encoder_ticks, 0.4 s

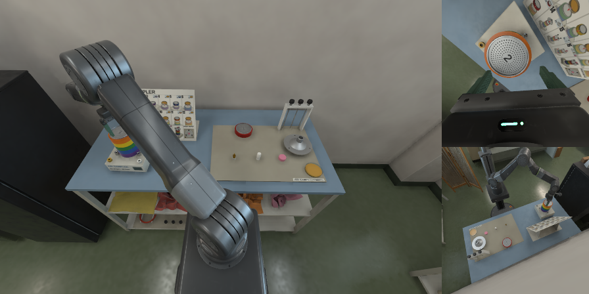R joints -52 57 53 0 70 -3, 519 475 999, 0 0 -100, 81 -59 0, 105. Torso joints 533. Base. Head 1 49. Camera -91 5 1571, 65 1 -76, 2 -100 0
1461,2693,2649,2048,2850,2019,105,533,0,0,2048,2060,2608

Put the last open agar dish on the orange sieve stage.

1522,2605,2848,2049,2738,1968,105,533,0,0,2048,2058,2608
